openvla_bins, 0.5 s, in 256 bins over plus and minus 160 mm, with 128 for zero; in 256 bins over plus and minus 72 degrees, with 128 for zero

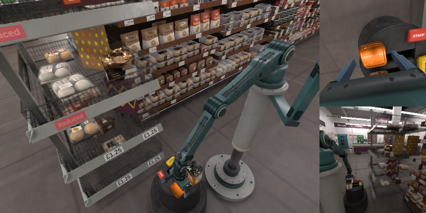R 105 439 916, 5 77 63, -57 -50 65, 104. Camera 1363, -6 -77 -64

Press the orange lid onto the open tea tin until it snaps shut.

129 138 139 128 128 128 241
